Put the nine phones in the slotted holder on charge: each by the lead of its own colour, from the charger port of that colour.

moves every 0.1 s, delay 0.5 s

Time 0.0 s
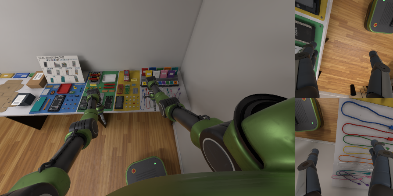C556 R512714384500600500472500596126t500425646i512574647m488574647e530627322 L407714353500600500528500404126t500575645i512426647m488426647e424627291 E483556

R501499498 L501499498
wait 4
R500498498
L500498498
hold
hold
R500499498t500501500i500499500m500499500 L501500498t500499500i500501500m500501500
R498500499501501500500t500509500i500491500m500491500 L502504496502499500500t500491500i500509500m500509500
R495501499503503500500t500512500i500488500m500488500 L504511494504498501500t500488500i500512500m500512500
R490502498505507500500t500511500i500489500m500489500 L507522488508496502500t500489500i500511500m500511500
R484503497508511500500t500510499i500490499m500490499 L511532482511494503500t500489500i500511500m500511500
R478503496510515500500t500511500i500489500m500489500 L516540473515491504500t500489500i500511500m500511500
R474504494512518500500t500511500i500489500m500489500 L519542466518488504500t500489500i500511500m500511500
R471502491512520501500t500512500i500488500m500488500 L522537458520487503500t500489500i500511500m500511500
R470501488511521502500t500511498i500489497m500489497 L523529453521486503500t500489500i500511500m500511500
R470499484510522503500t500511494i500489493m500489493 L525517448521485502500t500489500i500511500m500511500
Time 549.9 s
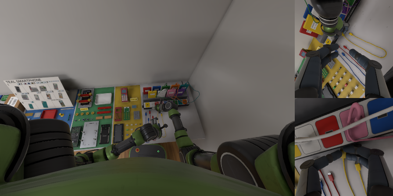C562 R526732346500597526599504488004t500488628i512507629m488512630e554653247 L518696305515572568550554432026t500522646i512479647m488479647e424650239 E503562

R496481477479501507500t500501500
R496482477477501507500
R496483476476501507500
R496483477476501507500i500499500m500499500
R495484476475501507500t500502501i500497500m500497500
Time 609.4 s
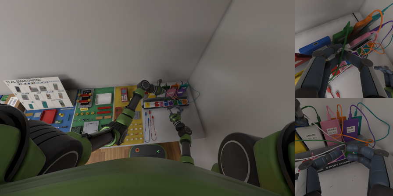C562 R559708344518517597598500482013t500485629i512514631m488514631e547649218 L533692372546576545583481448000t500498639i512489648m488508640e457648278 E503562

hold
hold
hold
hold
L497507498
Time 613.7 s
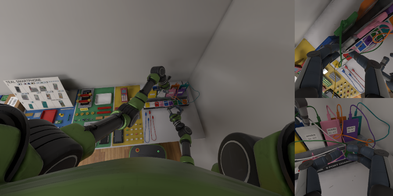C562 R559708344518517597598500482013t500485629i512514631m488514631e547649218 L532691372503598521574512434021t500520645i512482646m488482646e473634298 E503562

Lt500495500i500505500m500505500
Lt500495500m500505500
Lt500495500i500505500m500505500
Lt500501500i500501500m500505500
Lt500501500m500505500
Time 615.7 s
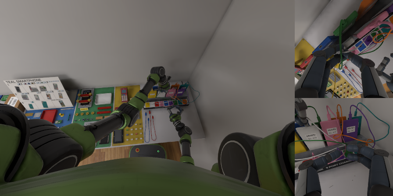C562 R559708344518517597598500482013t500485629i512514631m488514631e547649218 L532692373503598521574512434000t500503642i512491647m488505642e473634299 E503562

hold
L496506498
L497501499
L498498499
L498495499
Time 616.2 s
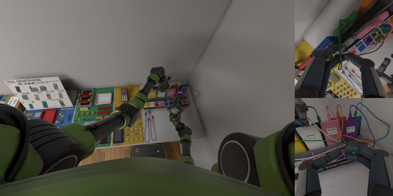C562 R559708344518517597598500482013t500485629i512514631m488514631e547649219 L532693373504598522574512434000t500502641i512490647m488506641e473634299 E503562

L499494499
L499494498
hold
hold
hold
hold
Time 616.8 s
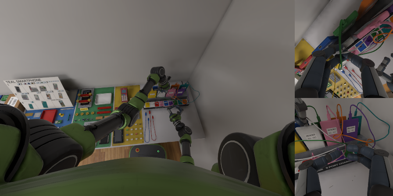C562 R559708344518518597598500482013t500485629i512514631m488514631e547649218 L532692372503598520574512434000t500502641i512490647m488506641e473634298 E503562

hold
L499500500
L499502499t500473480m500516489
L498502500t500481488i500524487m500508494
L497501501t500499499i500508495m500492502
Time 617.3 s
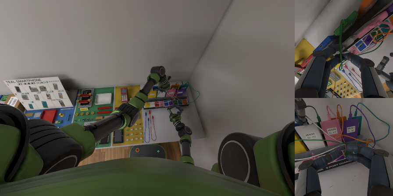C562 R559708344518517597598500482013t500485629i512514631m488514631e547649218 L532691372503598520574512434000t500502641i512490647m488506641e473634298 E503562

L497499501t500512504i500496499m500481505
L498498500t500515505i500495500m500481505
L498496499t500513504i500495500
L499494499
L499491499t500507500i500494500m500491501
L499486499501500500500
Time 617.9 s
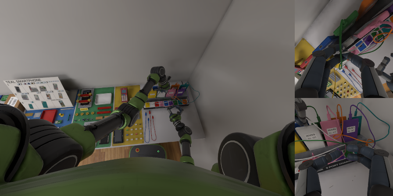C562 R559708344518517597598500482013t500485629i512514631m488514631e547649218 L531692373503598520574512434000t500503641i512490647m488503642e473634298 E503562

L499475498505500500500
L499463496510500501500t500503500i500497500m500497500
L498451495518500501500t500506500i500494500m500494500
L498444493524500502500
L498442490528500503500
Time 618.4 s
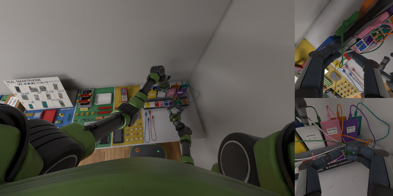C562 R559708344518517597598500482013t500485629i512514631m488514631e547649218 L531690373503598521574512434018t500518645i512483647m488484647e473634298 E503562

L498444484530500503500t500499500i500501500m500501500
R496500498498499500500 L498455469530500503500t500490498i500508498m500508498
R493502496494498500500 L499468451529500503500t500497500i500504500m500504500
R486504493489497500500 L499483431528500503500t500489497i500509498m500509498
R480506490484496499500 L499494417527500502500t500502501i500499501m500499501
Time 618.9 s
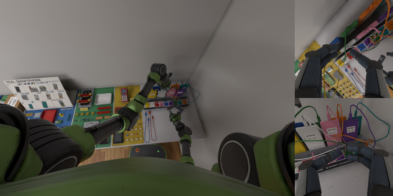C562 R559708344518517597598500482013t500485629i512514631m488514631e547649218 L531674372502592539574525437032t500525645i512476647m488476647e471639290 E503562

R475508488480494499500 L494504412524500502500
R473509487477494499500 L488512415519501502500
R472510488476494499500 L478522425m500498500
R472511488476494499500 L470531434505502502500
R472511488476494499500 L464538441500502502500
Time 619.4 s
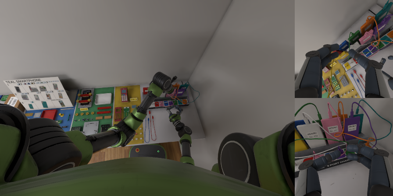C562 R557709343516524596599499484013t500485629i512514631m488514631e548648215 L531660358499571570572550452019t500518644i512482646m488482646e463649267 E503562

R472511488475494499500 L460541444498502502500
R472511488475494499500 L459542445497502502500
R472511487475494499500 L458543445496502502500
R472511487475494499500 L459542447496502502500
R472511487475493499500 L461542451496502502500
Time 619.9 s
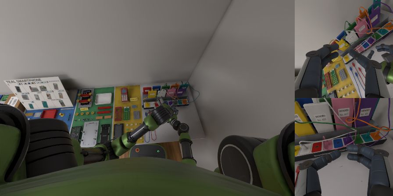C562 R546713339508551586600494493013t500485629i512514631m488514631e552647212 L525666329498556583570560462025t500522645i512480647m488479647e440653248 E503562

R472511488475493499500 L467539463496502501500
R472512488475493499500 L474535478497502501500
R472512488475494499500 L484527493
R472512489475494499500 L492519502
R472511489475494499500 L497510505
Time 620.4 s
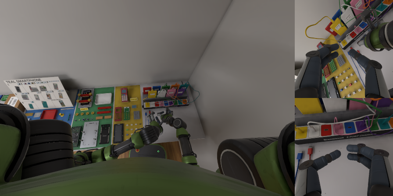C562 R535718334503576565600493504013t500485629i512514631m488514631e557649217 L509683308499559581568560457025t500522645i512480647m488479646e415648240 E503562

R472512490476494499500 L499505503
R471511494479494499500
R470511499483495500500
R470511507488497500500
R471511513493498500500
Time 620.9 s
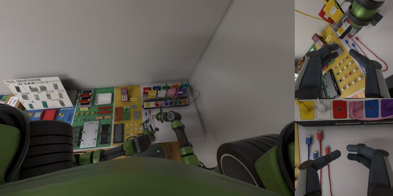C562 R524723329499593538599495515013t500485629i512514631m488514631e558652229 L501694301499561579566560454025t500522645i512480647m488479646e408645238 E503562

R475509515
R481507512
R489504507
hold
R498500501
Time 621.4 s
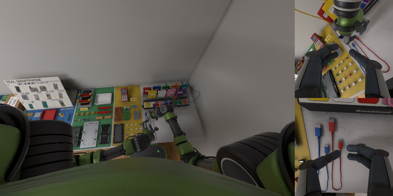C562 R513728327499599514598498522013t500485629i512514631m488514631e555653244 L501695302499561579566559454025t500522645i512480647m488479646e408645237 E503562

hold
hold
hold
hold
hold
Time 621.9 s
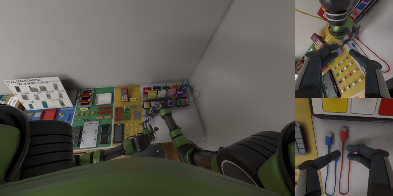C562 R507731331499599512597499523013t500485629i512514631m488514631e553653250 L501695302500561579566559454025t500522645i512480647m488479646e408645237 E503562

R501500499 L501500499
R502500499 L502500499
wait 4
R500500503499503500500
R499500507498505500500
R497501514497509501500
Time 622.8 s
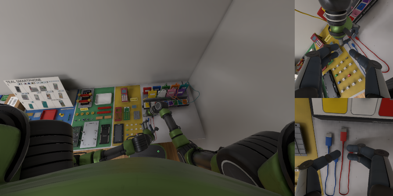C562 R507731331498599512597499523013t500485629i512514631m488514631e553653250 L501695302499561579566559454025t500522645i512480647m488479646e409645238 E503562

R496502518496511501500
R496503522496509500500
R497504521497506500500
R498505518499503500500
R499506512
R500506507
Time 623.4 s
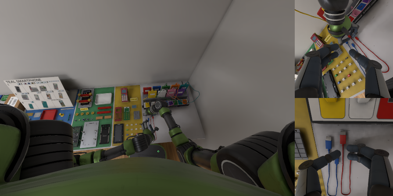C562 R506731335499600510599500516013t500485629i512514631m488514631e552652254 L501695302500561579566559454025t500522645i512480647m488479646e409645238 E503562

R500505503
hold
hold
hold
R500500499t500504500i500496500m500496500
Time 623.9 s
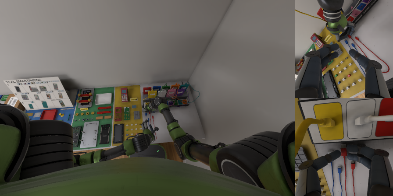C562 R506733341499600507599500510013t500485629i512514631m488514631e549651261 L501695301500561579566559454025t500522645i512480647m488479646e409645237 E503562

Rt500505500i500495500m500495500
Ri500495500m500495500
Rt500499500i500495500m500501500
Rt500501499i500499499m500498499
Rt500503498i500498498m500497498
Rt500504498
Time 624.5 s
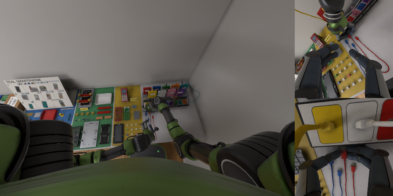C562 R506734342499600507599500510010t500486629i512513631m488513631e549651262 L501695302500561579566559454025t500522645i512480647m488479646e409645238 E503562

hold
hold
R500499499 L500500498501500500500
R500496499i500499500 L500500497503501500500
R500491498 L500501496504502500500
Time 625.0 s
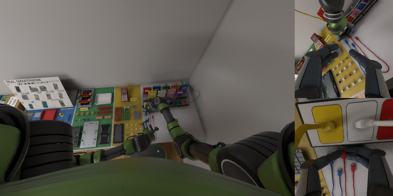C562 R506734342499600507599500510005t500488629i512510630m488511630e549651262 L501695302500561579566559454025t500522645i512480647m488479646e409645238 E503562

R501485497 L500501496504502500500
R501479493499500500500
R501474489497500500500 L500500498502501500500
R500472484493501500500
R499472481489501501500
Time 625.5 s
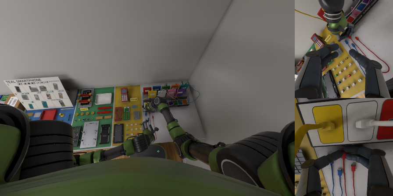C562 R505734341499600507599500510004t500489628i512509630m488512631e549651261 L501696301500560580566560455025t500522645i512480647m488479646e408644238 E503562

R498475478484502501500
R496477476480502502500
R496478475477502502500
R495479475476502502500
R495479475476501502500
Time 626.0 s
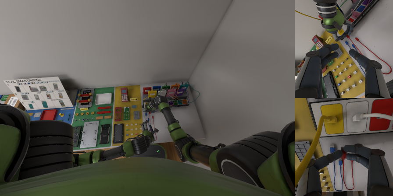C562 R505725337499600502600501509004t500489628i512508630m488512631e550652258 L501696301501558582565561456025t500522645i512480647m488479646e407644239 E503562

R495479474476502502500
R496480474476502502500
R496480474476502502500
R496481475476502502500
R496482476478502502500
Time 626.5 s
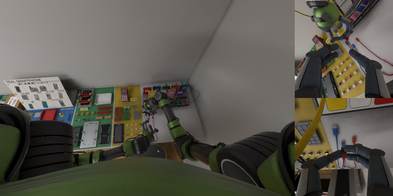C562 R504716328496596474600506506004t500489628i512508630m488512631e549651262 L501696301501558582565561456025t500522645i512480647m488479646e407644239 E503562

R497485481482501502500
R498489485486501502500
R499493490
hold
R500498497498500500500
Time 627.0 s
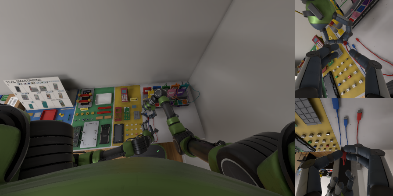C562 R502709317492584446599510501004t500489628i512508630m488512631e548650266 L501696301501558582565561456025t500522645i512480647m488479646e407644239 E503562

hold
hold
hold
L502502505503500500500
L503506511505500500500
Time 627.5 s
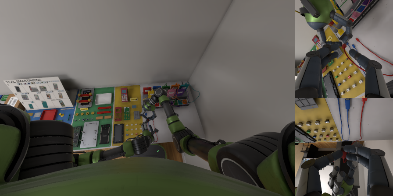C562 R501706313490576436599512499004t500489628i512508630m488512631e548649267 L501696301501558582565561456025t500522645i512480647m488479646e407644239 E503562

L504510515507500500500
L503514515508499501500
L501515513508499501500
L498515510508499501500
L495513507506500500500
L494510503
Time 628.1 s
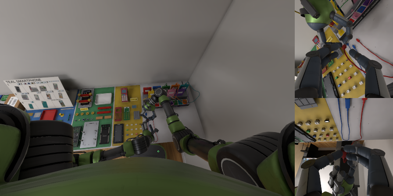C562 R501705313490576435599511499004t500489628i512508630m488512631e548649268 L502697303501555583565563457025t500522645i512480647m488479646e408645238 E503562

L494507500
L495504499
L497502498
hold
hold
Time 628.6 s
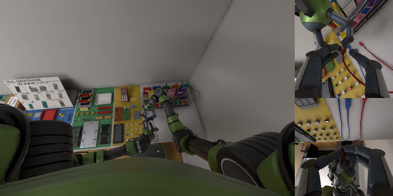C562 R501705313490576435599511499004t500489628i512508630m488512631e548649268 L501702308500547588565567464025t500522645i512480647m488479646e410645238 E503562

L500500499t500496500i500505500m500504500
Lt500495500m500505500
Lt500495500i500506500
Lt500495500i500506500m500505500
Rm500496498 Lt500495500i500506500m500505500
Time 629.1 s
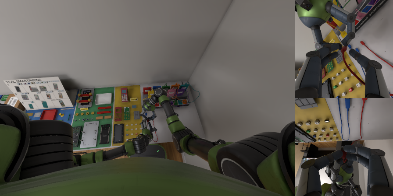C562 R501705313490576435599511499004t500489628i512508630m488512631e548649268 L500704308500546589565567465025t500522645i512480647m488479646e409645238 E503562

Lt500495500i500506499m500505500
Lt500495500i500507499m500505500
Lt500495500i500506500m500505500
Lt500495500i500505500m500505500
Lt500500499i500500499m500505500
Lt500499500i500502499m500503500
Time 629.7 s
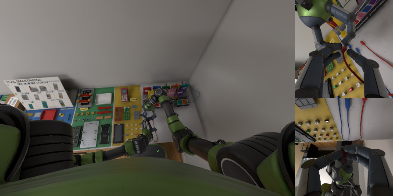C562 R501706313490576435599511498004t500489628i512508630m488512631e548649268 L500704308500546589565567465011t500514645i512486647m488486647e409645238 E503562

Lt500485492i500514494m500510495
Lt500472483i500525488m500519489
Lt500464474i500532481m500526483
Lt500468476i500533480m500521486
Lt500470478m500518488
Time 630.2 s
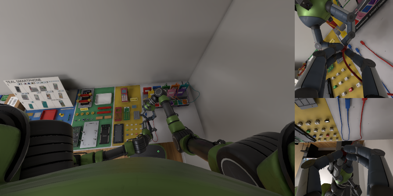C562 R501705313490576435599511499004t500489629i512508630m488512631e548649268 L500704308500546589565567465002t500511646i512490647m488493647e409645238 E503562

Lt500470479
hold
hold
hold
Rt500501500m500498499
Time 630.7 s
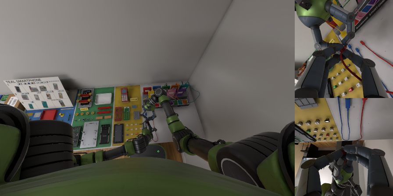C562 R501705313490576435599511498004t500488629i512508630m488511630e548649268 L500704308501546589565567465000t500505643i512491647m488503642e409645238 E503562

Rt500501500m500499500
Rt500498500i500502500m500502500
Rt500497500i500503500m500503500 Lt500471480i500534479
Rt500495500i500505500m500505500
Rt500495500i500506500m500505500
Ri500506501
Rt500498500
R501499502
R501498506
R501497508
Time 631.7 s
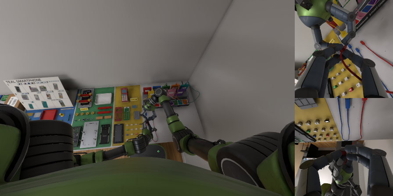C562 R501705313490576435599511499011t500485629i512512630m488514630e548649268 L500704308500546589565567465000t500505643i512491647m488503642e409645238 E503562

hold
Li500535478
hold
R501499499
hold
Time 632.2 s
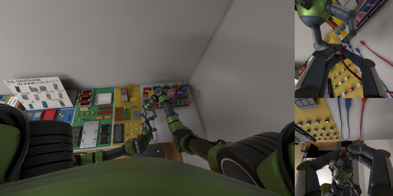C562 R501705314490576435599511498017t500482629i512516630m488517631e548649269 L500704308500546589565567465000t500505643i512491647m488503642e409645238 E503562

hold
R501499503i500499500m500499500 Lt500472481i500535477
R502498508501500500500t500503499i500498499m500498499
R504498513504498500500t500501500i500499500m500499500
R506500516508496500500t500502499i500498499m500498499
R508505515514494501500t500501501i500499501m500499501
R509510511518492501500t500501500i500499500m500499500
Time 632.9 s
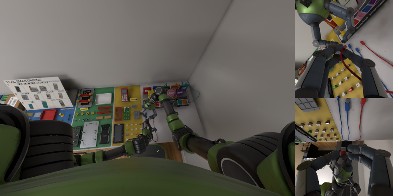C562 R501705316490576435599511499017t500482629i512516630m488517631e548649270 L500704308500546589565567465000t500505643i512491647m488503642e409645238 E503562

R510514508521490501500t500503499i500498499m500498499
R510516506523489500500t500500501i500500501m500499500
R510517506524489500500i500500501
R510517505524489501500t500499501i500501501
R510517505524488501500
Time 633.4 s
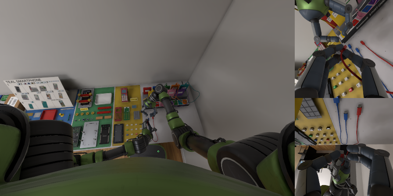C562 R503706321493583444599512505013t500484629i512515630m488515631e548648271 L500704308500546589565567465000t500505643i512491647m488503642e409645238 E503562

R510517505524488501500
R509518505523489500500
R510520505521490500500
R509524505517492500500 Lt500472482i500536476
R509527506513494500500
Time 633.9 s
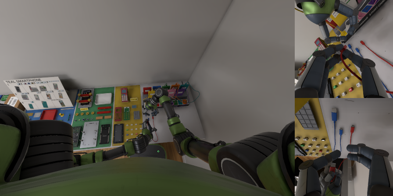C562 R507713325499596471597508522013t500485630i512515631m488514630e550651263 L500704308500546589565567465000t500505643i512491647m488503642e409645238 E503562

R508526504
R506521504
R503513502
hold
hold
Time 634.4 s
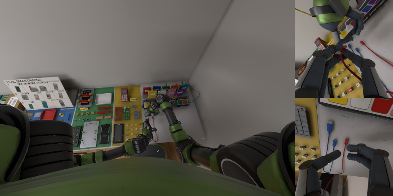C562 R511721328500600497593501536013t500485629i512515631m488514630e552652255 L500704308500546589565567465000t500505643i512491647m488503642e409645238 E503562

hold
hold
R500505498
R500511499501500501500
R499518499
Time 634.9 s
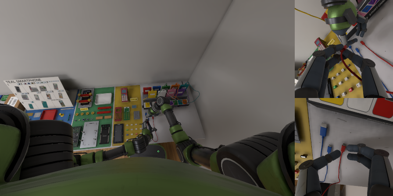C562 R512727329501600500593499537013t500485629i512515631m488514630e552652255 L500704308500546589565567465000t500505643i512491647m488503642e409645238 E503562

R499521499 Lt500473483i500536475
R499518499
R500513499
R500507499
hold
hold
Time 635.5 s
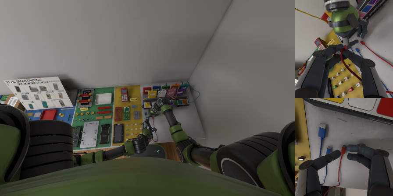C562 R512731329500600501593500537013t500485629i512515631m488514630e552652256 L500704308500546589565567465000t500505643i512491647m488503642e409645238 E503562

Rt500504500i500496500m500496500
Rt500505500i500495500m500495500
Rt500505500i500495500m500495500
Rt500505500i500495500m500495500
Rt500500499i500495500m500500499
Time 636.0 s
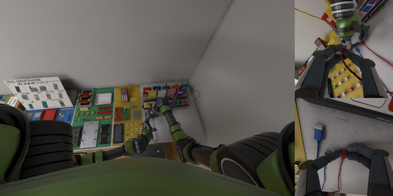C562 R512735329500600501593500537013t500485629i512515631m488514630e551652256 L500704308500546589565567465000t500505643i512491646m488503642e409645238 E503562

Rt500499500i500495500
Rt500502499i500499499m500497498
Rt500504498i500499498
Rm500496499 Li500536474
R500498499i500500499
R501496499t500503499
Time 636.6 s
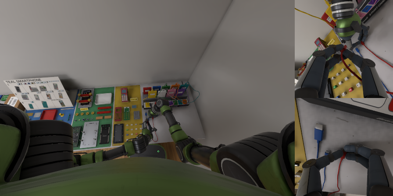C562 R512735329500600501593500537002t500490629i512507631m488511631e551652257 L500704308500546589565567465000t500505643i512491646m488503642e409645238 E503562

R501490497
R502483495
R505477491499501500500
R510474486498502500500 L501500499
R521475481495504500500 L503500502498499500500
